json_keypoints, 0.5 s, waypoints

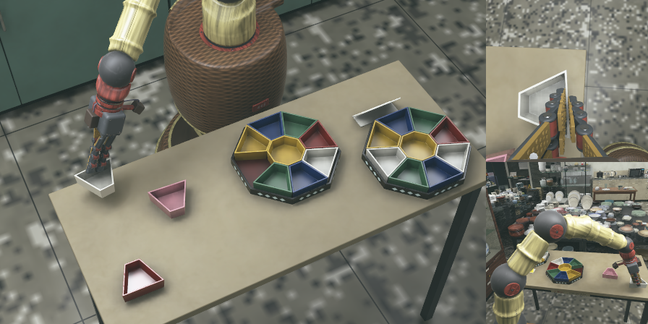R 357 -607 881, 5 -39 -92, -100 1 -6, 3. Camera 1572 -972 2439, -51 34 -79, 56 83 -1
{"arm": {"points": [351.2, -560.3, 991.4, 368.3, -607.2, 881.7, 345.6, -606.9, 880.4]}}

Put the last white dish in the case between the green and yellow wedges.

{"arm": {"points": [396.1, -457.2, 1018.7, 432.9, -489.3, 908.6, 415.4, -499.1, 907.5]}}
